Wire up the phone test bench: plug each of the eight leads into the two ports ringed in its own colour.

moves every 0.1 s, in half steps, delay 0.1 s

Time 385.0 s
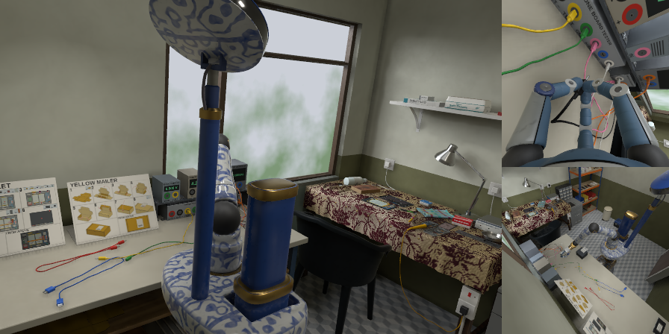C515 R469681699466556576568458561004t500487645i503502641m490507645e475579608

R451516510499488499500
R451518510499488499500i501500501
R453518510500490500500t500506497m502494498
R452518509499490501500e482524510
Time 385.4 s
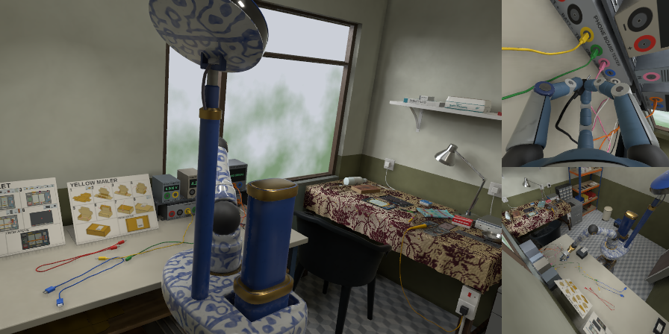C515 R458685701459557572561459568006t500486645i506503643m490507645e474583610

R449518509499490501500i499500500
R451520510500490500500
R452518511500490500500
R451518510500488500500
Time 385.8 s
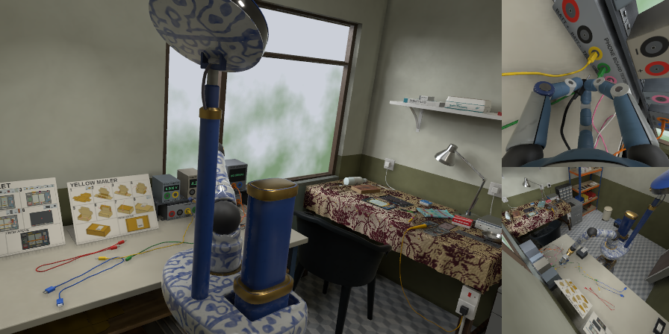C515 R447689703454557568556459572006t500487645i506503643m489508646e470589612

R451518510500488500500
R452518509500490500500
R460516506500492500500
R469510506500494500500
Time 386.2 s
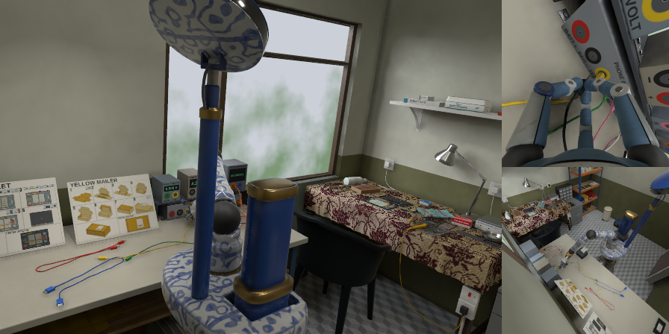C515 R436693705449557564550459577006t500487645i506503643m489508646e468594614

R483506503500496500500t500504499m506495497
hold
R500500500
Rt500505498i498499499
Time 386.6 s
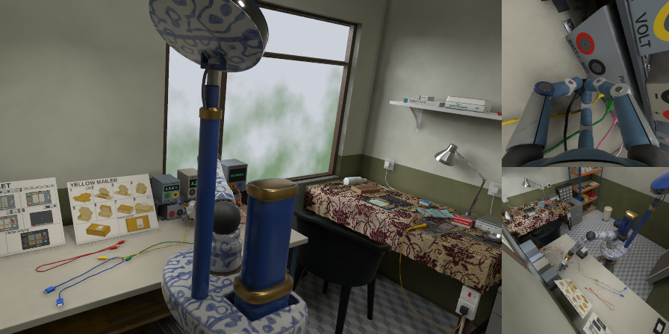C515 R432695706447557562547459578006t500486646i506503643m490508645e467597615

hold
hold
R497498503499504499500t500506498i498499499m506494497
R493496504497510497500t500507497i496498498m508493495
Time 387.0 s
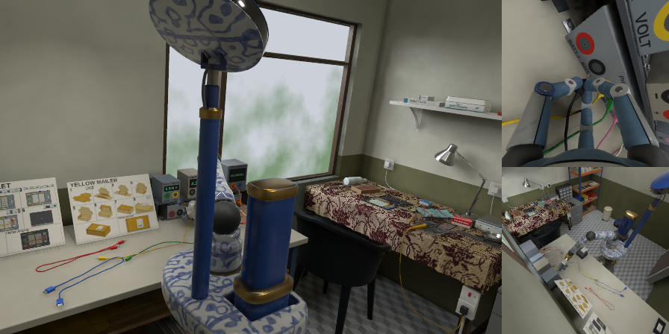C515 R432695706447557562547459578006t500486646i505503643m491508645e467597615

R487494507496518496500t500509496i494497497m509491494
R484492507496520496500m509491494
R486494506496518496500t500509495i494497496m510491493
R490496504497514497500t500508496i495497497m509491494
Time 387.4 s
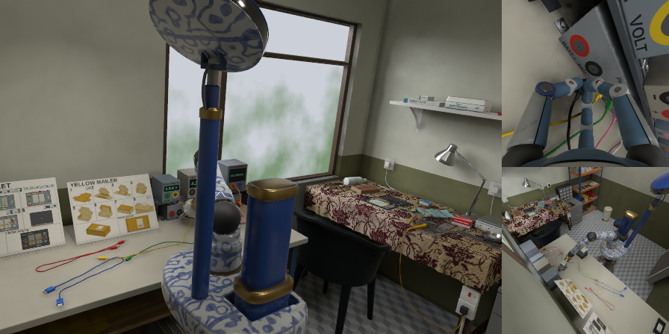C515 R430694708455560566555460574004t500487646i504502643m491509646e463595613

hold
R499498501
hold
hold
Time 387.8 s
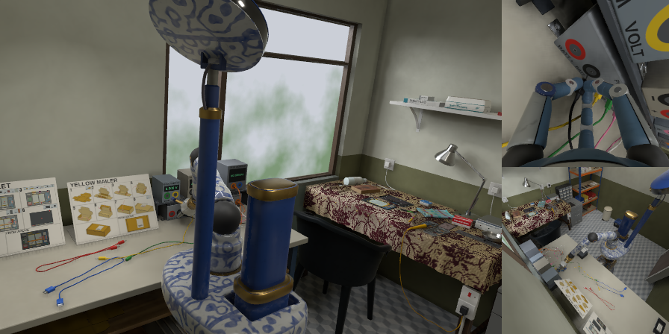C515 R429693708460562568559460571004t500487646i504502643m491509646e460595611

hold
hold
R500500500503502503500
R500500500506502506500
R499502499511502508500
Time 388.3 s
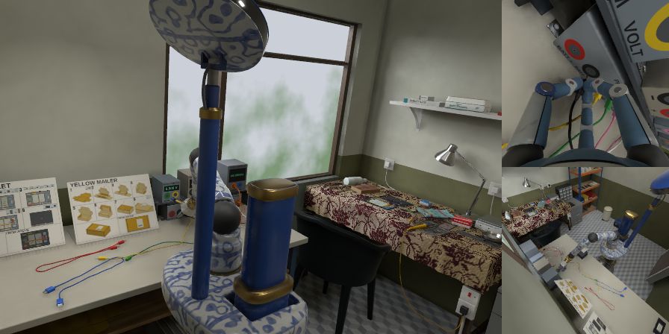C515 R429693708459560569560460570004t500487646i504502643m491509646e460595611

R500502500513502510500
R501500501511502508500
R501500499508502506500
R501500499504502504500
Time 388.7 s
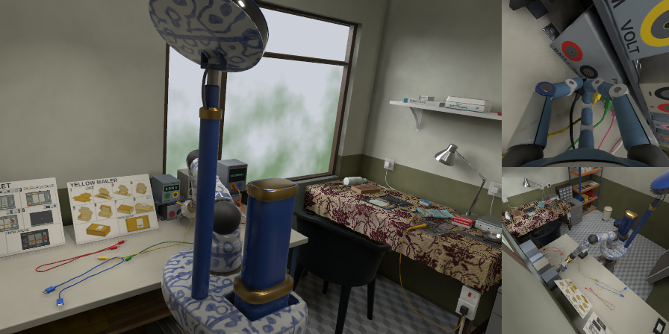C515 R429693709457552574563459566004t500487646i504502643m491509646e457598611

R500500500
hold
hold
R499500501501502501500
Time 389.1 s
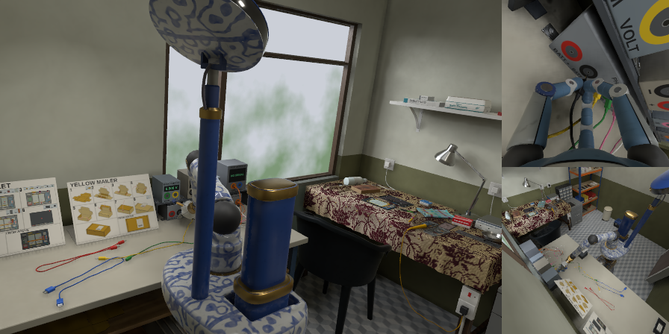C515 R429693708456550575564459565004t500487646i504502643m491509646e456598611

R497500503
R494500506501502501500
R492498508
R492500508e493508499
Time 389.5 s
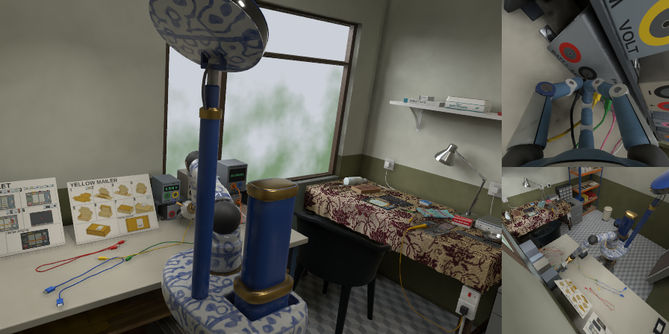C515 R428693709457549576565459564004t500487646i504502643m491509646e456599611

R493500507e494508500
R493498507t500509496i495498497m510490493e497504500
R494498508t500510495i494497496m512489491e499504501
Rt500511494i492496495m514488490
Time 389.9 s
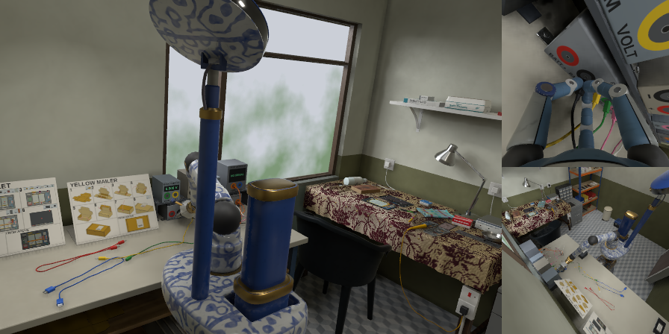C515 R427693711457549576565459564003t500487645i503502642m491509646e455600611

R494502506t500512494
Ri492496495
hold
hold
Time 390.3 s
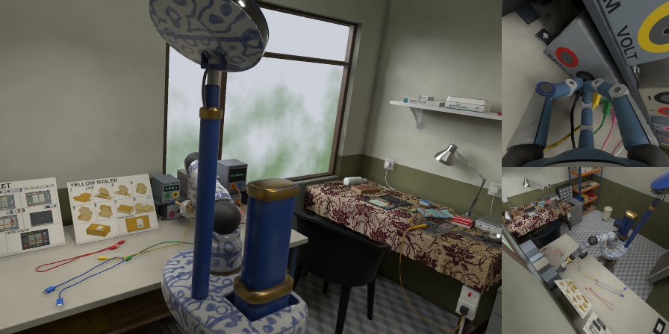C515 R426693711457549576565459564003t500488645i503502642m491509645e455601611

R496502504504500504500t500512494i491495494m515487489
R494504506510500507500
R493504507511500508500m516487489
R493504507511500508500
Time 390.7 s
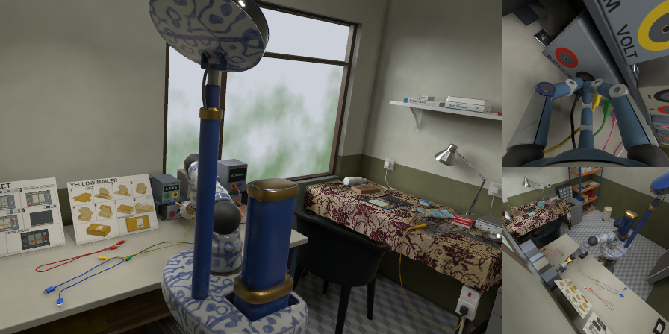C515 R426693711456545578567459562003t500488645i503502642m491509645e455602612

R494504508
hold
hold
R499502501500500500500
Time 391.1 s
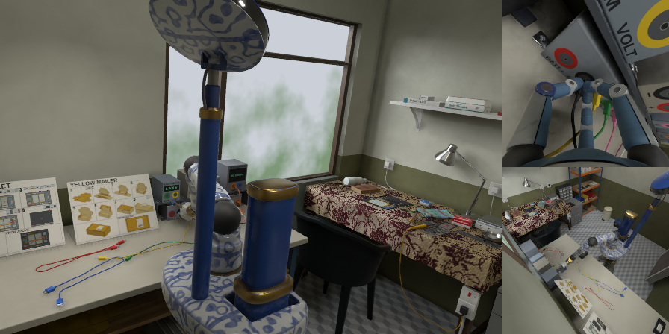C515 R426694711454541579568458560002t500488645i503502642m491509645e454604612

hold
hold
hold
R500500500
hold
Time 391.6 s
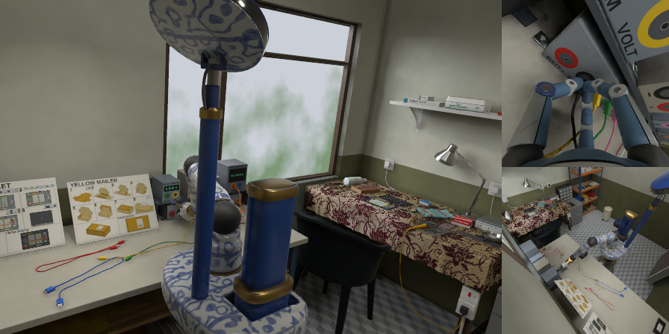C515 R426694711454541579568458561003t500488645i503502642m492509645e454604612

hold
hold
Ri492495494m515488489
Rt500506497i496498497m507493495
Rt500499500i500501500m500500501
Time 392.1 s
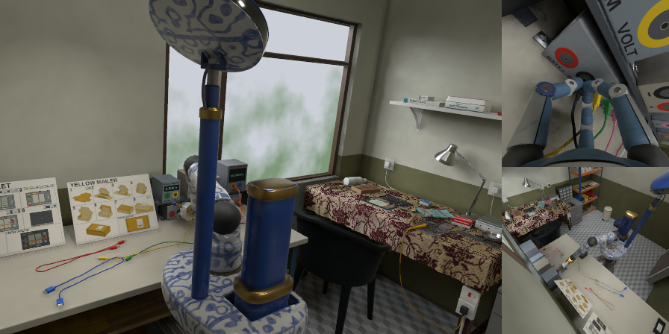C515 R426694711454541579568458561003t500488645i503502642m492509645e454604612

R499500504i501501500m499500500
R497500508t500498500i502501500m499500500
R510502493503498500500t500498500i502501500m498500499
R530502465506492500500t500498501i505503503m497498501
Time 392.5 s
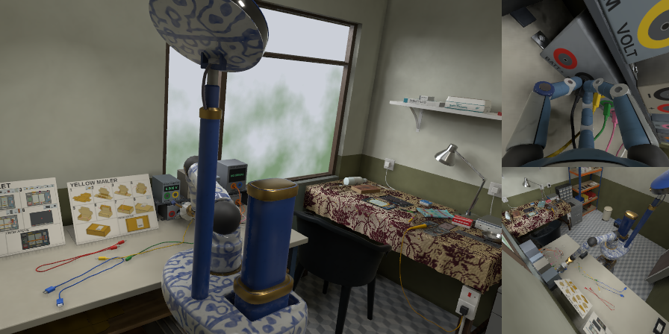C515 R426694712454540579568458561007t500485646i504503642m490510646e454605612

R532502462507488501500i506503504m498497500
R516502484507484501500t500506497i498498499m507493496
R501506501506484500500t500513494i488493493m515490491
R500504503506486500500t500501501i501501502m500500501
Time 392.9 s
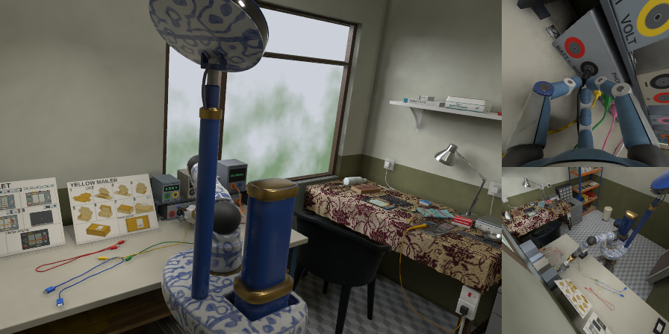C515 R431695706447537576562455565004t500487645i507504644m492505644e458604613

R501502501506490500500i503502504m495503503
R500504500t500501500i500501501m502499500
Rt500505498i495497497m506496497
R499498501t500504498m506496497
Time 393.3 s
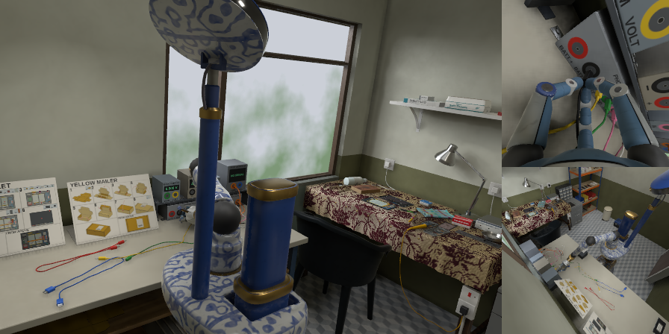C515 R431695707443534574558453567004t500488646i507504646m492505645e460607615

Ri495497497
R497496503t500503499m505497498
R496496504t500504498i494497496m506496497
R493496507t500505498i493496496m507496497
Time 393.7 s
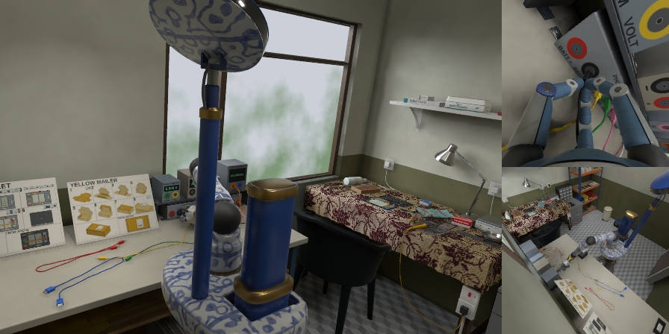C515 R431695707443534574558453567003t500488645i507504645m493504645e460606615

R490498510t500506497i492496495m508495495
R487498513t500507497i491495495m509495495
R486500514t500508496i490495494m510494494
R484500516i490494494m511494494
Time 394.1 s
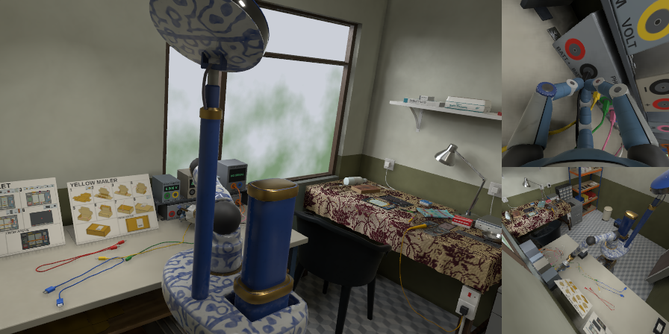C515 R430694708443535574558453567001t500489645i505502644m493504645e460606615

R484500516m512494493
R483500517t500505498i496498498m507497497
R482500518t500503499i498500500m505499499
R482500518
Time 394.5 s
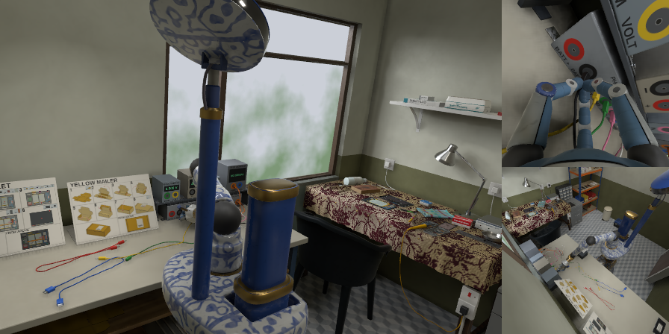C515 R430694708443535574558453567001t500488645i504501643m491503644e460607615

R483502517
hold
hold
R490502510m506497497
R489502509
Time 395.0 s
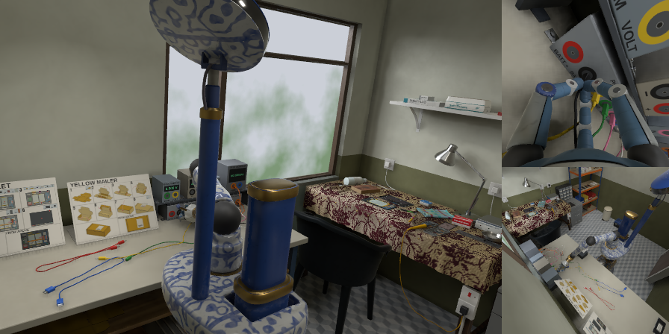C515 R429694709443535574558453567001t500488645i504502644m491505646e459607615

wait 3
R489502511
R487502513
R486502514
R483502517
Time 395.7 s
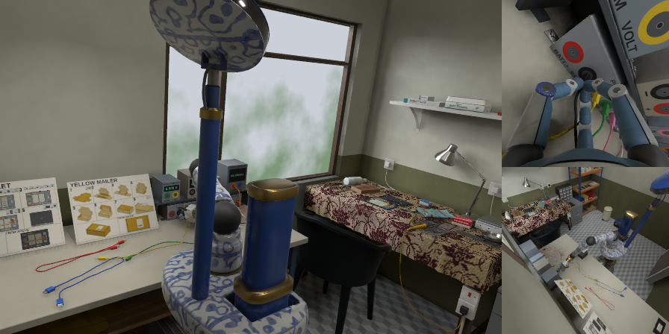C515 R429694709443535574558453567001t500488645i504502644m491505645e459607615

R482502518
R482502518
R480502520
Re490514499
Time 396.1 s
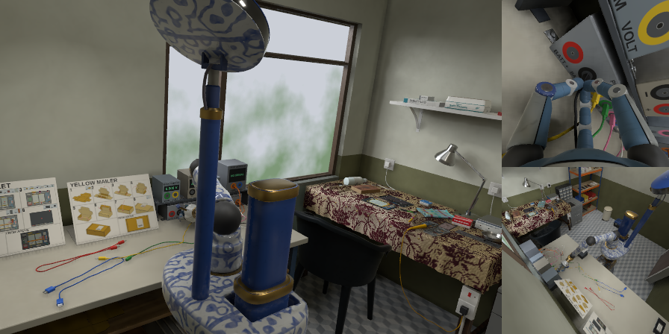C515 R429694709443535574558453567001t500488645i504502643m491505645e459607615

R480502523
hold
hold
hold
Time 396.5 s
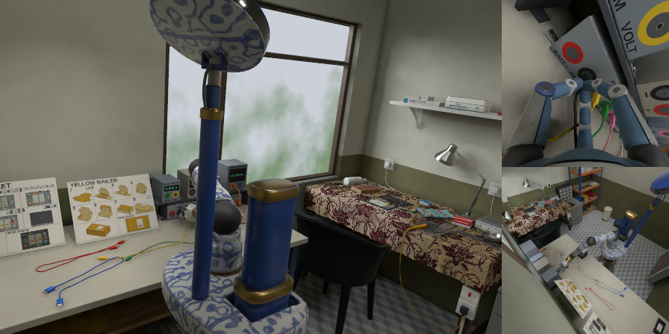C515 R428694709443535574558453567002t500488645i504502643m491504645e459608615

hold
R479504524
hold
R477504525
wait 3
R483504517t500503500i500501500m505498499
R489504511t500497501i507504502m499502500
R492504506t500491502i514508503m492505502
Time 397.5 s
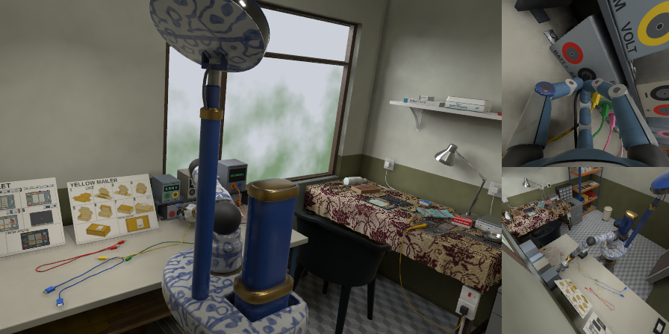C515 R428694709443535574558453567002t500488645i504503643m491505645e459608615

R497502500t500489502i515508503m489506502
R506498489t500490502i511506502m489506502
R517490480t500496501m492505501
R521484476t500499500m494503500
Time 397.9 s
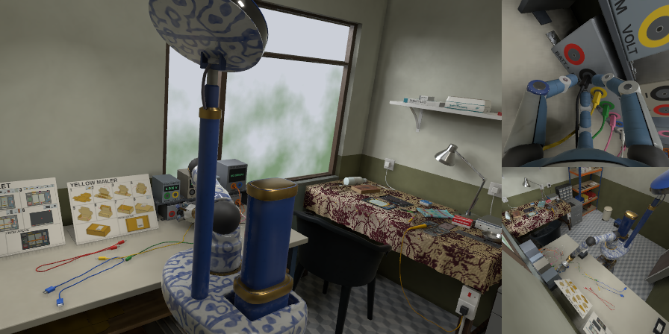C515 R429694708442535574558453567029t500477647i519511647m481511646e458607615

R520480472m496502500
R525472455497504497500m498501500
R528466435493508496500t500503500i498499500m502499500e489434472
R524468414490514493500m504498500e476422456
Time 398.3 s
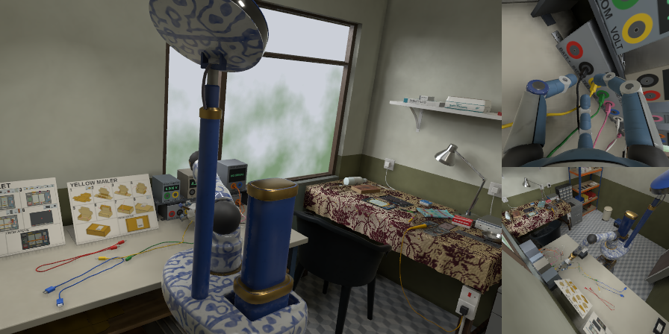C515 R434689700445536575559453566033t500477647i520511647m477513647e459599613

R514472398484520490500i498499500m504498500e467414442
R507478391480524489500m502499500e465414431
R506480393480526489500t500504498i495497498m504498498e466422427
R504482391479526487500t500501500i499500500m502499500e472426421
